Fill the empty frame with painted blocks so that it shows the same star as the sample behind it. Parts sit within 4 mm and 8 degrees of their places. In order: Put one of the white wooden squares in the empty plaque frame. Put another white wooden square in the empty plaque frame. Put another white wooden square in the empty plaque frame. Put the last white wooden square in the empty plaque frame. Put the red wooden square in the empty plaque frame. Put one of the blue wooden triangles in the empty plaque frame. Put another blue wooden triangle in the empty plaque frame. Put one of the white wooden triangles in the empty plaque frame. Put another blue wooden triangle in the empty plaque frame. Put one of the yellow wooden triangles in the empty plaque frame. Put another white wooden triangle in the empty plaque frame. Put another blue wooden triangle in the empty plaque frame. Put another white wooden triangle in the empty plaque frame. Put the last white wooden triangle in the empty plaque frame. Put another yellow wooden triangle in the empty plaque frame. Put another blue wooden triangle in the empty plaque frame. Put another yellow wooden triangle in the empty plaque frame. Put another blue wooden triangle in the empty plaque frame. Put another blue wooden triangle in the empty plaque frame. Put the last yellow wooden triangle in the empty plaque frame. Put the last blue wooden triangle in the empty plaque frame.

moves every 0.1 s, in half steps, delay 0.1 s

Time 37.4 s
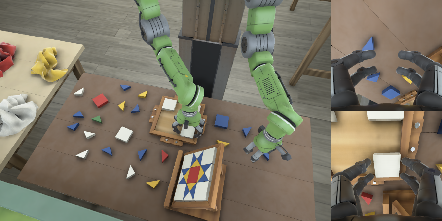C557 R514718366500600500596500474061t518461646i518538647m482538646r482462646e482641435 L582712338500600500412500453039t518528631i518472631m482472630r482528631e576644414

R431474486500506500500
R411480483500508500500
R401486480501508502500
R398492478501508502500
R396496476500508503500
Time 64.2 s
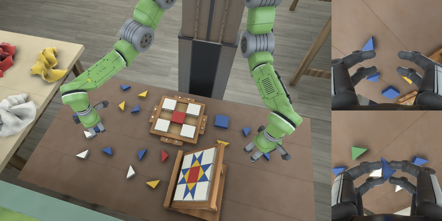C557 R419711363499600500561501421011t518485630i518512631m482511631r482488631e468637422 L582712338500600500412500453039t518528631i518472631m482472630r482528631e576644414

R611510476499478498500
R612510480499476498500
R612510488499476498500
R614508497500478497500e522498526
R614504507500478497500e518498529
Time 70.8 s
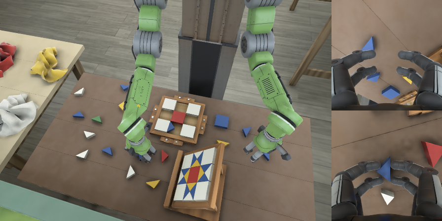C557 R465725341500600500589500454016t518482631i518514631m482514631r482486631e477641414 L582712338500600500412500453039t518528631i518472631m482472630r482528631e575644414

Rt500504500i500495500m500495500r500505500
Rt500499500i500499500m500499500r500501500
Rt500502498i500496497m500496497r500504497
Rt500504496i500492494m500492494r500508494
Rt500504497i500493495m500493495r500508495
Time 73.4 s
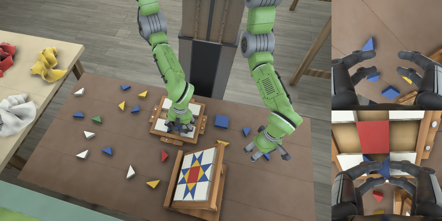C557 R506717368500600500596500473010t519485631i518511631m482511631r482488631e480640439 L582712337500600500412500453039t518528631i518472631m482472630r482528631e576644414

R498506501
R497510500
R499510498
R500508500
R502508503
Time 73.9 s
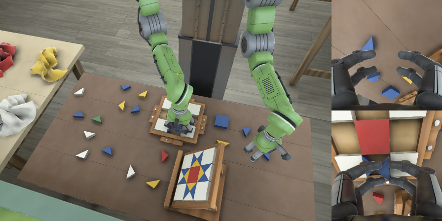C557 R505719368500600500596500472010t519485631i518511631m482511631r482488631e480641439 L582712338500600500412500453039t518528631i518472631m482472630r482528631e576644414

R504510505
R501510504
R500508503
R500504500
R502500499
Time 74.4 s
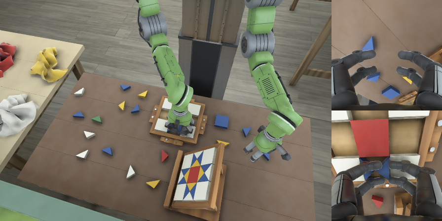C557 R506721368500600500596500472010t519485631i518511631m482511631r482488631e480641439 L582712338500600500412500453039t518528631i518472631m482472630r482528631e576644414

hold
hold
R501500502t500505497i500492496m500492495r500509495
R501502502t500502499i500497498m500496498r500504498
Rt500499500i500501500m500501500r500499500
hold
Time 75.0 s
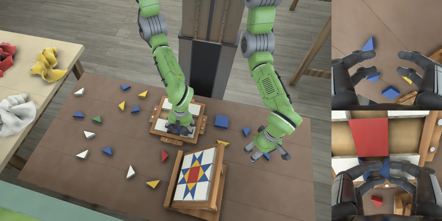C557 R506722368500600500596500472010t519485630i518511631m482511631r482488631e480641439 L582712338500600500412500453039t518528631i518472631m482472630r482528631e576644414

Rt500498500i500502500m500502500r500498500
R498496501t500496500i500506500m500506500r500494500
R491486494t500491501i500511500m500511500r500490500
R479474485t500488501i500515500m500515500r500486500
R460468465500498500500t500492501
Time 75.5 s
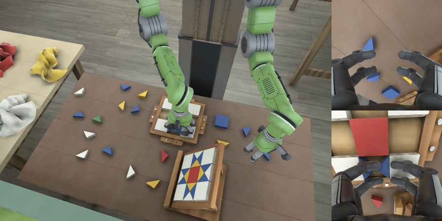C557 R505720367500600500596500472020t519480631i518516631m482516631r482483631e480641439 L582712338500600500412500453039t518528631i518472631m482472630r482528631e576644414

R438470446
R426478432501496502500e507486448
R421484429t500500499
R420492427500496503500
R420496427498496501500
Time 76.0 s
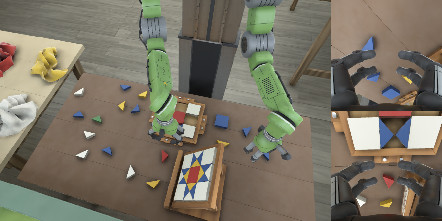C557 R490714353501600500597499474040t519472632i518528631m482528631r482473631e482639429 L582712338500600500412500453039t518528631i518472631m482472630r482528631e576644414

R418496428498496501500
R418494428498496501500
R421494429
R422492430500496503500
R430494437
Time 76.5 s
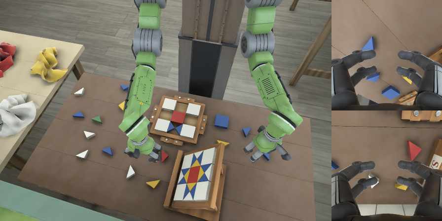C557 R468713334501600500597499478040t519472631i518528631m482528631r482472631e477636409 L582712338500600500412500453039t518528631i518472631m482472630r482528631e576644414

R442500448498498501500
R462508468498498501500
R480512482
R494510495
hold
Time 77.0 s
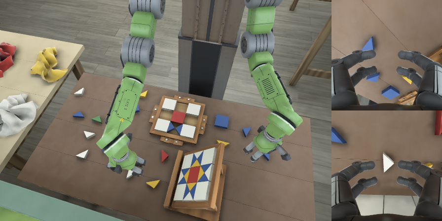C557 R455715322500600500598500480040t519472631i518528631m482528631r482472631e471632394 L582712337500600500412500453039t518528631i518472631m482472630r482528631e575644414

hold
hold
R500514503t500504500i500497500m500497500r500503500
R498530501t500506500i500495500m500494500r500506500
R498540501i500495500
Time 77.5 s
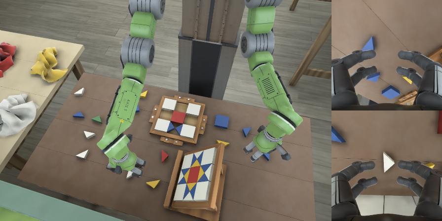C557 R455716322500600500598500480039t519472631i518528631m482528631r482473631e471632394 L582712338500600500412500453039t518528631i518472631m482472630r482528631e575644414

R501538502i500495500m500494500r500506500
R501526502i500495500m500494500r500506500
R501512502t500501500i500495500m500494500r500506500
Rt500502500i500495500m500494500r500506500
Rt500504500i500495500m500494500r500506500
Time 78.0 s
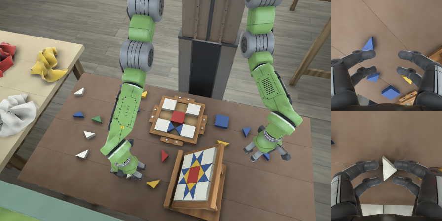C557 R455725321500600500598500480026t519478631i518520631m482519631r482482631e471633391 L582712337500600500412500453039t518528631i518472631m482472630r482528631e575644414

Rt500504500i500495500m500494500r500506500
Rt500504500i500495500m500494500r500506500
Rt500504500i500495500m500494500r500506500
Rt500505500i500495500m500494499r500506499
R500500503t500505500i500500499m500499499r500501499
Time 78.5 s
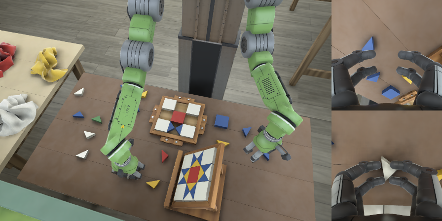C557 R455725321500600500598500480014t519483631i518513631m482511632r482489632e471633392 L582712338500600500412500453039t518528631i518472631m482472630r482528631e575644414

Rt500502498i500496497m500495496r500505496
Rt500503496i500492495m500491494r500509494
Rt500504496i500488494m500488493r500512493
Rm500489494
hold
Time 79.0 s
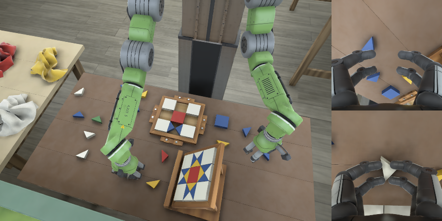C557 R455725321500600500598500480013t519485630i518514631m482511631r482489632e471633392 L582712338500600500412500453039t518528631i518472631m482472630r482528631e575644414

R501496502
R501482502500498500500
R504468505500492500500
R513458515500480500500
R523456525500470500500
R533464535500464500500
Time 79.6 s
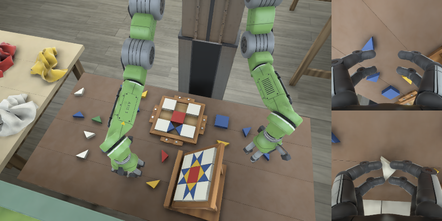C557 R456719322500600500599500487013t519485630i518513631m482511632r482488632e472633395 L582712337500600500412500453039t518528631i518472631m482472630r482528631e575644414

R539474541502462499500e519498543
R543482543502462499500
R543486543502462499500
R543492545500462500500
R544496547500462500500
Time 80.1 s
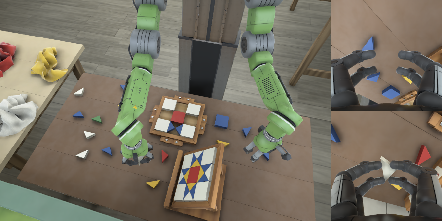C557 R466712332500600499598500521013t519485630i518513631m482510632r482488632e477634408 L582712338500600500412500453039t518528631i518472631m482472630r482528631e576644414

R546498546502462499500
R546498546502462499500
R546500546500462500500
R544500547500464500500
R543500545502464499500
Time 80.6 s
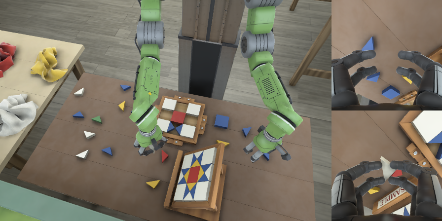C557 R478712344500600499585501553013t519485630i518513631m482510632r482488632e480635421 L582712338500600500412500453039t518528631i518472631m482472630r482528631e576644414

R545500544502462499500
R545502544500462500500
R543502545500462500500
R544504547502462499500
R543506545502464499500
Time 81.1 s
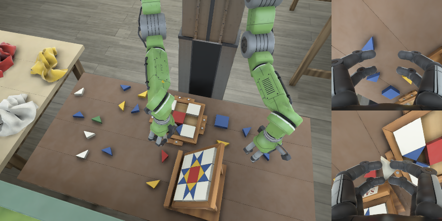C557 R489712355499600499564501577013t519485630i518513631m482510632r482488632e482635432 L582712338500600500412500453039t518528631i518472631m482472630r482528631e576644414

R538512539500468500500
R530516530499472498500
R520516520500480497500e499496508
R508516511502488499500
R504510505
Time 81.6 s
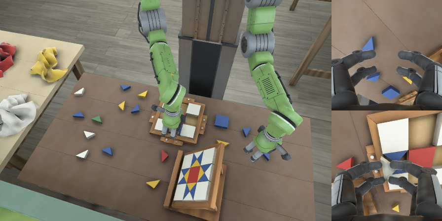C557 R499715365500600500537500593013t519485630i518513631m482510632r482488632e481635438 L582712338500600500412500453039t518528631i518472631m482472630r482528631e576644414

hold
hold
hold
R498502501
R500506500
R500508500
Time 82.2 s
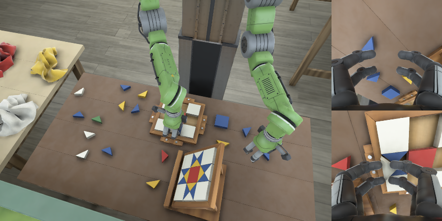C557 R499717365500600500535500594013t519485630i518513631m482510632r482488632e481635437 L582712338500600500412500453039t518528631i518472631m482472630r482528631e576644414

R501510502
R501510502
R502510503
R501508504
R501508504
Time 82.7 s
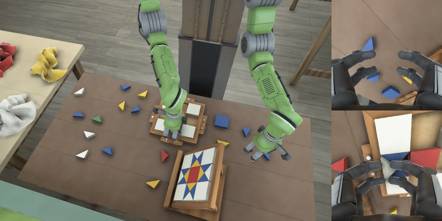C557 R500720365500600500536500593013t519485630i518513631m482510632r482488632e481636437 L582712338500600500412500453039t518528631i518472631m482472630r482528631e576644414

R498508501
R499504498
R498500497
hold
hold
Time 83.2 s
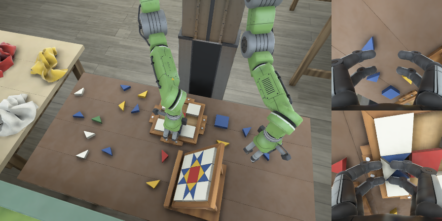C557 R500721365500600500536500593013t519485630i518513631m482510631r482488632e481636436 L582712338500600500412500453039t518528631i518472631m482472630r482528631e576644414

hold
R500500500t500502499i500494497m500494497r500507496
R500502500t500500499i500499500m500499500r500501500
Rt500499500i500501500m500501500r500499500
Rt500498500i500502500m500502500r500498500
Rt500497501i500503500m500503500r500497500
R498498501t500494500i500506500m500509499r500492499
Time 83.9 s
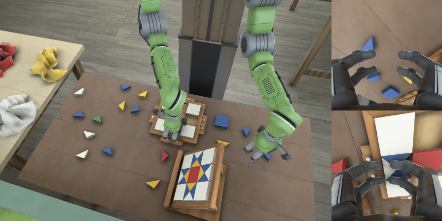C557 R500722365500600500536500593015t519483630i518514631m482512632r482487632e481637436 L582712338500600500412500453039t518528631i518472631m482472630r482528631e576644414

R490488500t500490502i500510500m500513499r500488499
R479476495t500489501i500512500m500514499r500487499
R453470487t500494501i500509500
R429472477500502500500
R413480469500504500500
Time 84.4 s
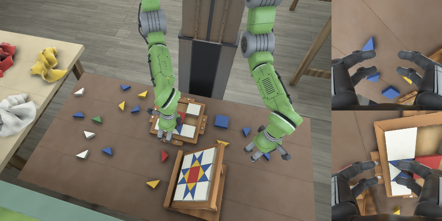C557 R492717362500600500536500593039t519472632i518527631m482527631r482473631e481635436 L582712338500600500412500453039t518528631i518472631m482472630r482528631e576644414

R408486468t500500499
R403492469500502500500
R403496469500504503500
R403500472500504503500
R403500472
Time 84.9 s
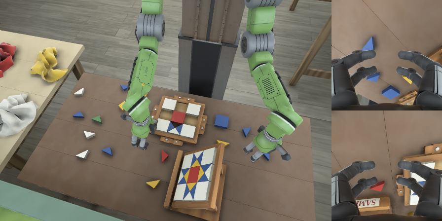C557 R468714354501600500539500592040t519472631i518528631m482528631r482472631e480635429 L582712338500600500412500453039t518528631i518472631m482472630r482528631e576644414

R401498476500504503500
R401494476
R403492479498504501500
R406492479
R417496484501502502500
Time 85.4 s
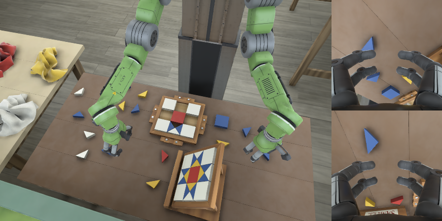C557 R442714347501600500541500591040t519472631i518528631m482528631r482472631e473634417 L582712337500600500412500453039t518528631i518472631m482472630r482528631e576644414

R431500486501502502500
R454506491
R475510496
R490506500
R500502503498502501500
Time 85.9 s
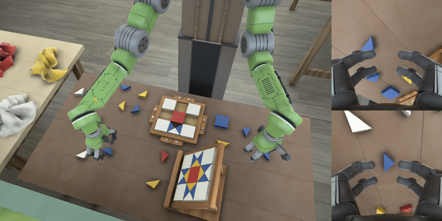C557 R428715344501600500542499591040t519472631i518528631m482528631r482472631e465632409 L582712337500600500412500453039t518528631i518472631m482472630r482528631e575644414

hold
hold
R500514500t500503500i500497500m500497500r500503500e497496492
R500530500t500506500i500495500m500495500r500506500
R501540502i500495500
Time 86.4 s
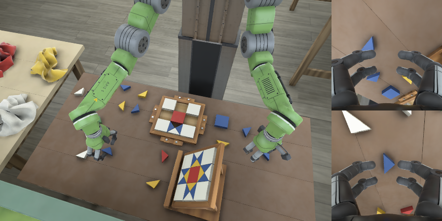C557 R428717344500600500543500590039t519472631i518528631m482527631r482473631e465632409 L582712338500600500412500453039t518528631i518472631m482472630r482528631e576644414

R501540502i500495500m500495500r500506500
R501526502i500495500m500495500r500506500
R501512502t500502500i500495500m500495500r500506500
Rt500502500i500495500m500495500r500506500
Rt500503500i500495500m500495500r500506500
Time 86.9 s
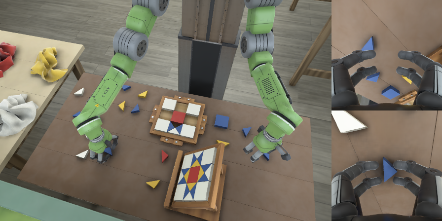C557 R428725344501600500543500590025t519479631i518519631m482519631r482482631e463634407 L582712338500600500412500453039t518528631i518472631m482472630r482528631e575644414

Rt500504500i500495500m500495500r500506500
Rt500504500i500495500m500495500r500506500
Rt500504500i500495500m500495500r500506500
Rt500504500i500494500m500495500r500506500
Rt500505500i500499500m500499500r500501499
